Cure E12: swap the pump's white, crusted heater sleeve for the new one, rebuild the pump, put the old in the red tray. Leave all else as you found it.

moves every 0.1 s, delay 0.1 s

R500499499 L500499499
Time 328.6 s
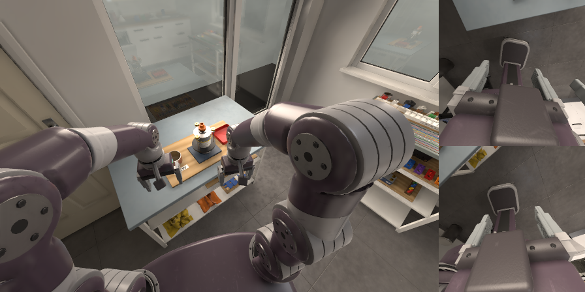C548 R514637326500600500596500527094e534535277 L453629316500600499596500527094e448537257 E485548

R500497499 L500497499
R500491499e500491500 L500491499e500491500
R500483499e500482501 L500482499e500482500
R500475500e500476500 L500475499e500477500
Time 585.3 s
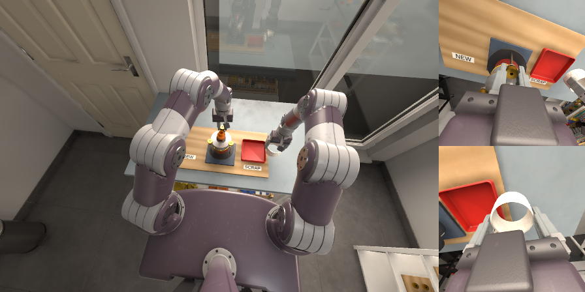C560 R575699355500600500599500488084e567582320 L503677371500600500599500489025e483571324 E507560

L499499498500560501500
L499499498501560501500
L499499498501559501500
L499499498501559501500
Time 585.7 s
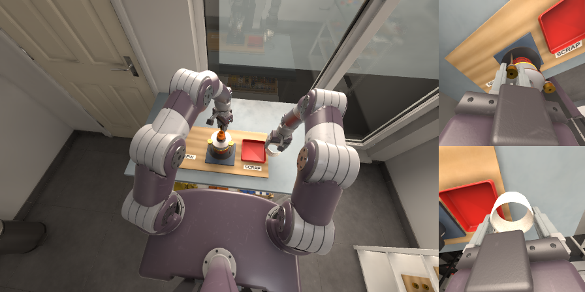C560 R575699355500600500599500488084e567582320 L503677371501600500557499418025e482571324 E507560

L499499498501560501500
L499499498501561501500
L499499498501560501500
L499499498501560501500
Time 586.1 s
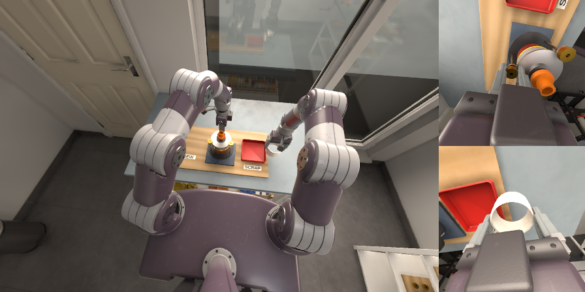C560 R575699355500600500599500488084e567582320 L503677371500600499474499403025e482571324 E507560

L499499499501560500500
L499499499501560500500
L499499499501560500500
L499499499501560500500
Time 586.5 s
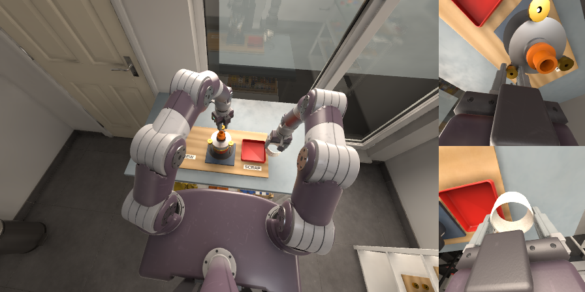C560 R575699355500600500599500488084e567582320 L503677371500600499410499456025e483572325 E507560

L499499499501556500500
L499499499501536500500
L499499499501514500500
hold
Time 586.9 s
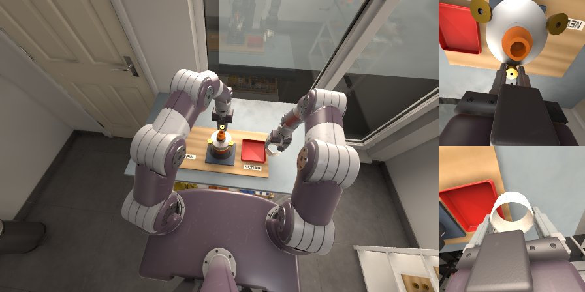C560 R575699355500600500599500488084e567582320 L503677372500600499402500518025e483572325 E507560

hold
L499499499501500500510
L499499499501500500508
hold
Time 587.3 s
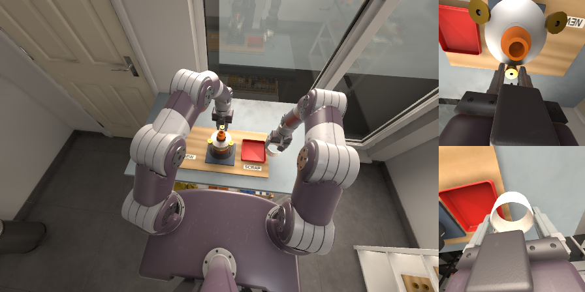C560 R575699355500600500599500488084e567582320 L503677371500600500402500519033e483572325 E507560

hold
L499499499500496500500
L499499499500475499500
L499499499500453499500
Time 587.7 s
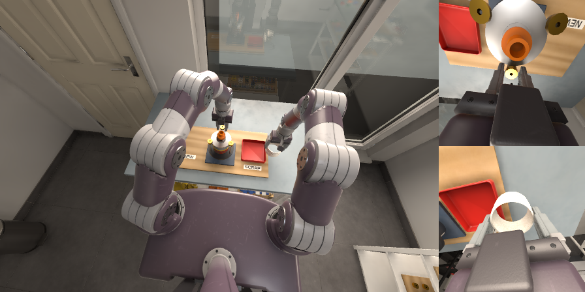C560 R575699355500600500599500488084e567582320 L503677372500600500401500513033e483572325 E507560

L499499499500441499500
L500499499500438500500
L500499499499438500500
L499499499499438499500
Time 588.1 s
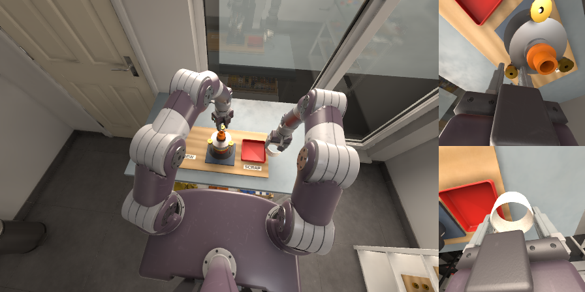C560 R575699355500600500599500488084e567582320 L503677372500600500424500435033e483571324 E507560

L499499499500438499500
L499499498500438500500
L499499498500438500500
L499499499500439499500
